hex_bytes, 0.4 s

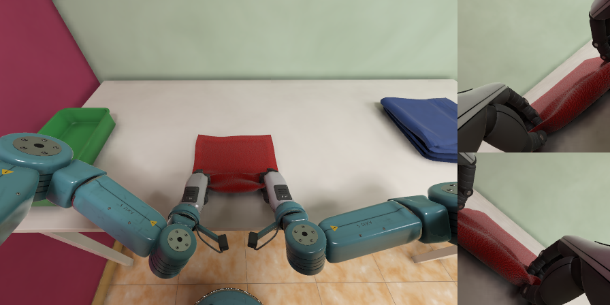R 103 472 267, -9 86 50, 0 -50 87, 8, tips 17 38 122, 22 61 125, 4 61 125. L -67 470 262, 9 86 50, 0 50 -86, 7, tips 17 -39 122, 21 -60 125, 4 -62 125. Base. Head 0 50. Camera 1292, 0 77 64, 100 0 0

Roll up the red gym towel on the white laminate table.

7FA80E7E188880480DFFF8008008008008008008008008007F87F47E875A8087EFFFF8007EF7F87F981D7FB800800800800800800800800
